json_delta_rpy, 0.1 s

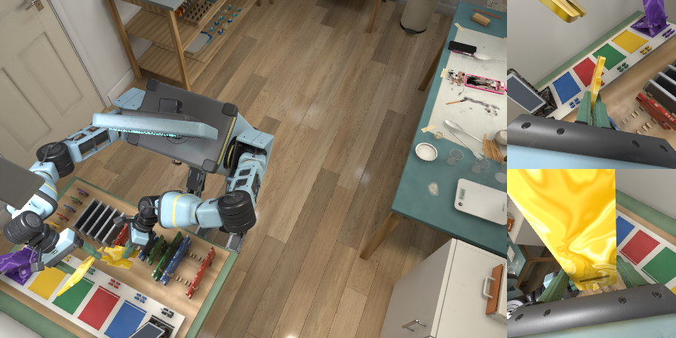R 622 -50 325, 1 57 -82, 72 -57 -39, 81. L 527 -17 195, 69 -29 -67, -67 -62 -41, 5. Base. Camera 726 548 1417, -47 -21 -86, -38 92 -1

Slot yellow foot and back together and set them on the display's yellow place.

{"right": {"grip": 0.65}, "left": {"position": {"x": 5.5, "y": 2.0, "z": 1.6}, "rotation": {"roll": 0.1, "pitch": -2.4, "yaw": -2.5}, "grip": 0.00}}
